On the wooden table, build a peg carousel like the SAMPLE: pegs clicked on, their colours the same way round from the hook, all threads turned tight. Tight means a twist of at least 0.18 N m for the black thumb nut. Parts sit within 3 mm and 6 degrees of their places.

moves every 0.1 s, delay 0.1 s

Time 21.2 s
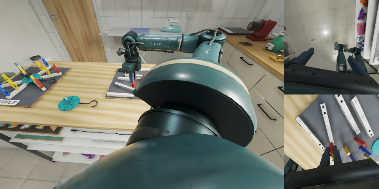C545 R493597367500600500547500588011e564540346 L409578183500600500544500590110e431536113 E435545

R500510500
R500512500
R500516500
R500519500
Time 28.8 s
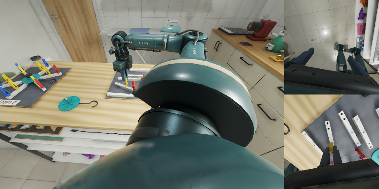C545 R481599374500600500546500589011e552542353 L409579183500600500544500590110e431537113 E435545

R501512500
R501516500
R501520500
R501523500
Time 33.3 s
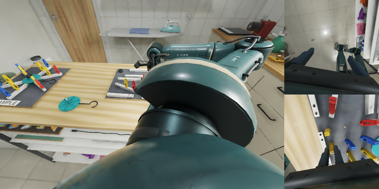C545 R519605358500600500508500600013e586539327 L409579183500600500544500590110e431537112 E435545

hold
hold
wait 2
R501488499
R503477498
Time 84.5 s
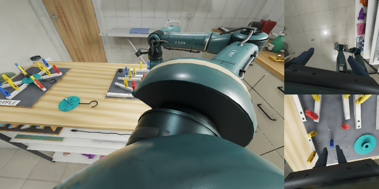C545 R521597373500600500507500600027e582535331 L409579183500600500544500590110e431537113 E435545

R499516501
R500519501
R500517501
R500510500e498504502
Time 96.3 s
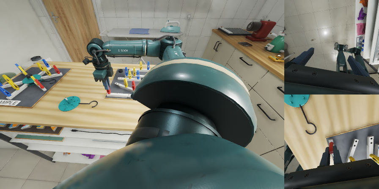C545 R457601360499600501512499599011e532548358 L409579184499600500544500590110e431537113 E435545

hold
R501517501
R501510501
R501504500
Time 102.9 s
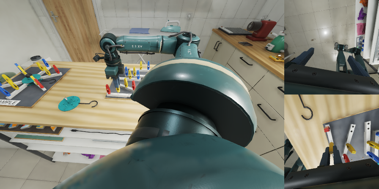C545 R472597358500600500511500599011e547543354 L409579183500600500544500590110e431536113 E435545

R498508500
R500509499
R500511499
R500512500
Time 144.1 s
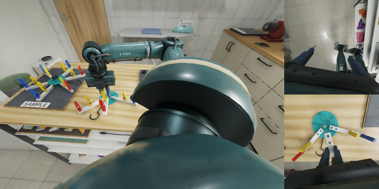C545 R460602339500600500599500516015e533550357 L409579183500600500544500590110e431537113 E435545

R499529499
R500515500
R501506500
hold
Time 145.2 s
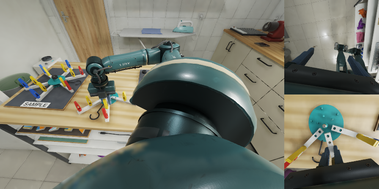C545 R460612339500600500598500518015e532553357 L409579183500600500544500590110e431537113 E435545

R499511500
R500507500
hold
hold
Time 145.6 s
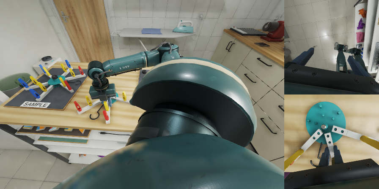C545 R459616339501600499598500518015e532554357 L409579183500600500544500590110e431537113 E435545

R500501500501501501513
hold
R500501500501500500500
hold
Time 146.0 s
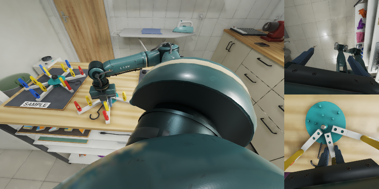C545 R459616339500600499599500517028e532554357 L409579183500600500544500590110e431537112 E435545

R500498500
R500489500
R500477500
R500463501
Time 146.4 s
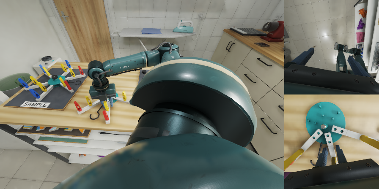C545 R459614339500600500598500517028e532553357 L409579183500600500544500590110e431537112 E435545

R503455503500498500503
R511458511500493500500
R520469519500487500500
R525483524500483500500
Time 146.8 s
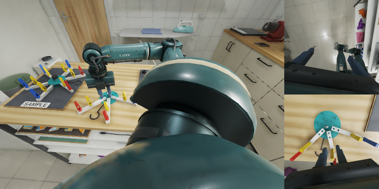C545 R461597341500600500598500522028e535549357 L409579183500600500544500590110e431537113 E435545

R528493527500481500500
R528498528500480500500
R528499528501481499500
R528499528501481499500
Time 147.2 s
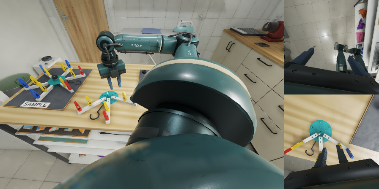C545 R474592353500600499586501550031e551542353 L409579183500600500544500590110e431537113 E435545

R528498528500480500500
R528498528500480500500
R529499527501481500500
R528499527501481500500
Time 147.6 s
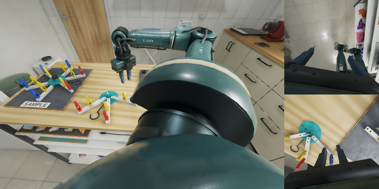C545 R487591365500600500569500573031e561537348 L409579183500600500544500590110e431537113 E435545

R528498528500480500500e516497491
R528498528500480500500e514498491
R528498528501480500500
R529498528501480499500
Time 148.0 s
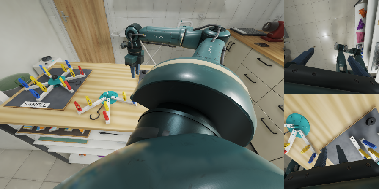C545 R497591375499600499549501587031e566536345 L409579183500600500544500590110e431537112 E435545

R528498528501481499500
R527499527500481499500
R525500524500482500500
R518505517500487500500
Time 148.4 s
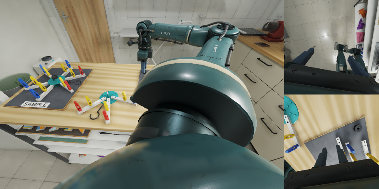C545 R509590387500600500522500598031e569534343 L409579183500600500544500590110e431537113 E435545

R510511510501493500500
R504510504
hold
R500500500500500500500
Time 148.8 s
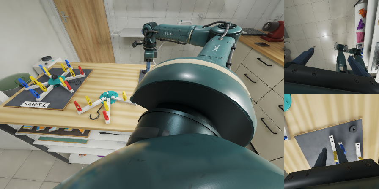C545 R515593392500600500509500600031e570533342 L409579183500600500544500590110e431537112 E435545

hold
hold
hold
R500510501500499500500
R500521501
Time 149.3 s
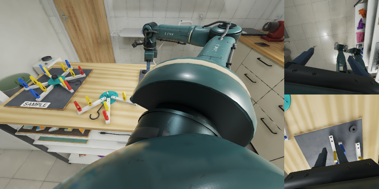C545 R515594392500600500509500600031e570533342 L409579183500600500544500590110e431537113 E435545

R500528501
R500529501
R500528500
R500525500
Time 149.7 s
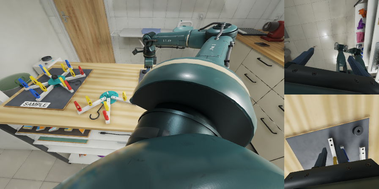C545 R515605393500600500508500600031e569534343 L409579183500600500544500590110e431537113 E435545

R500520500
R500516500
R500509500
hold
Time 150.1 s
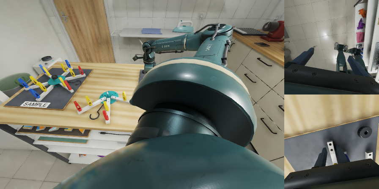C545 R515613393500600500508500600031e567535344 L409579183500600500544500590110e431537112 E435545

hold
R500500500500500500469
hold
hold
hold
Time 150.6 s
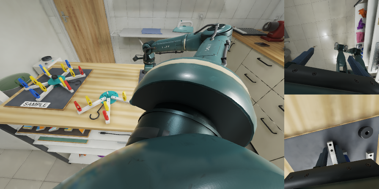C545 R515614393500600500508500600021e567535344 L409579183500600500544500590110e431537113 E435545

hold
hold
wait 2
R500489500
R500477500e506500496
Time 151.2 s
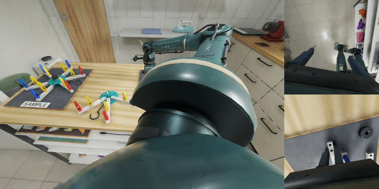C545 R515614393500600500508500600016e567535344 L409579183500600500544500590110e431537113 E435545

R500464500e507499495
R499456499500499500500e506500496
R495452497500494500500
R488455494500486499500
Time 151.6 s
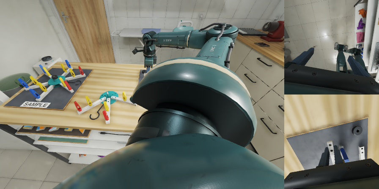C545 R515600392500600500508500600016e570535342 L409579183500600500544500590110e431537112 E435545

R479473490500475499500
R472492486500466499500
R468503485500462500500
R468506485500462500500
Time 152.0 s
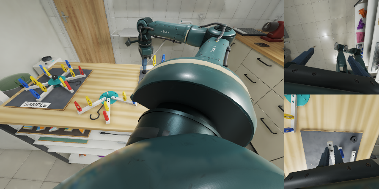C545 R507588389500600500474500597016e567536344 L409580183500600500544500590110e431537113 E435545

R469506485500463500500
R469506484500462500500
R469506485500462500500
R469506485500463500500
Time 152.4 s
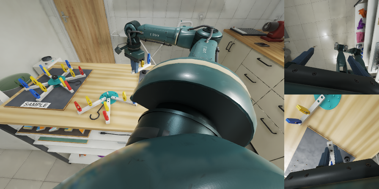C545 R492591381500600500422500562016e558539350 L409580183500600500544500590110e431537112 E435545

R468506484500462500500
R468506485501462500500
R469506485501462500500
R469506484500462500500
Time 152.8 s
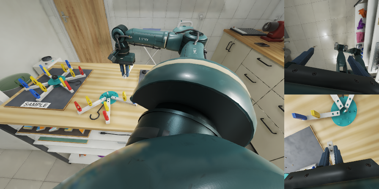C545 R480593376500600500402500518016e551542353 L409580183500600500544500590110e431537112 E435545

R469505485500463500500
R468505485501462500500
R468506485501462501500
R469506485500462500500e472506504
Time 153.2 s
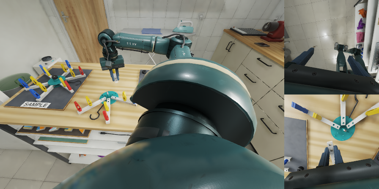C545 R464596369500600500410500456016e537548357 L409580183500600500544500590110e431537112 E435545

R469506485500462500500
R469507485501463500500
R473517487501467500500
R477527489500472500500
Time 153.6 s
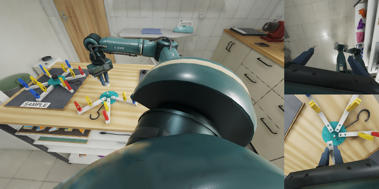C545 R453599363500600500441500419016e527550358 L410579183500600500544500590110e431537113 E435545

R486529493500483501500
R495523498500494501500
R499513499
R500505500500500500500
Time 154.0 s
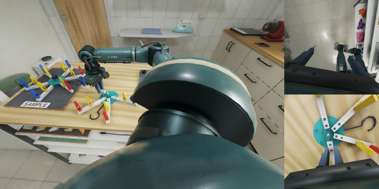C545 R446610360500600500466500406016e521554357 L409579183500600500544500590110e431537112 E435545

hold
hold
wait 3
R500506500
R499512500500499500500
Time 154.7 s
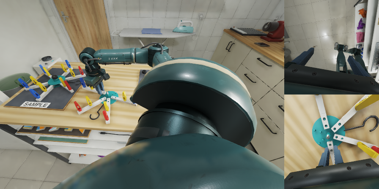C545 R446611360500600500466500406016e521554357 L409579183500600500544500590110e431537113 E435545

R499515500
R500513500
hold
R500502500
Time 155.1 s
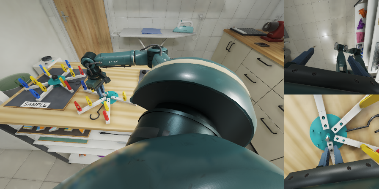C545 R446616360500600500466500406016e521556357 L409579183500600500544500590110e431537112 E435545

hold
hold
R500502500500500500513
hold
hold
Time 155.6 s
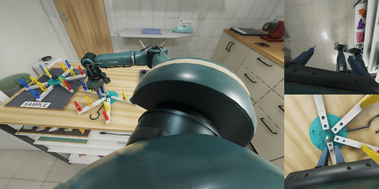C545 R446617360501600500466500406029e520556357 L409579183500600500544500590110e431537113 E435545

R500501499
R500495499
R501483500
R509476507500508501500
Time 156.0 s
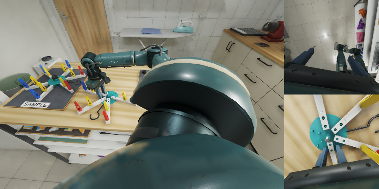C545 R446614360500600500466500406029e521555357 L409579183500600500544500590110e431537112 E435545

R524478516500522501500
R537484524500532500500
R543487528499537500500
R544489528499538500500
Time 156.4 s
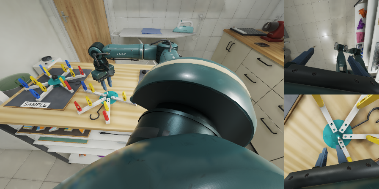C545 R460606369500600500431500428029e534550357 L409579183500600500544500590110e431537112 E435545

R544489529500538500500
R545489529500538500500
R545490529499538500500
R544490529499539500500
